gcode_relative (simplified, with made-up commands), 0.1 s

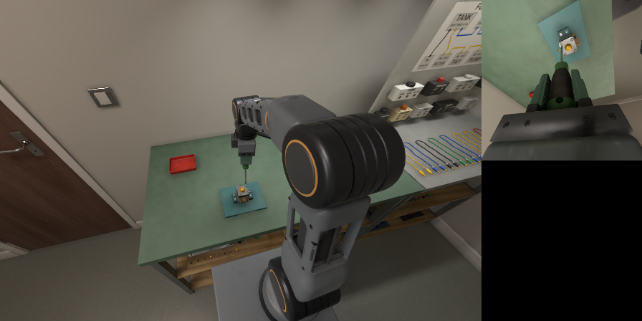R 446 12 250, -1 0 -100, -97 24 1, 31. Base. Head -15 47. Camera 17 146 714, 66 -18 -73, -26 -97 0

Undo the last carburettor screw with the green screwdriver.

G91 G1 X0.4 Y-0.6 Z-4.1 A0.0 B0.1 C-12.1 S23.2
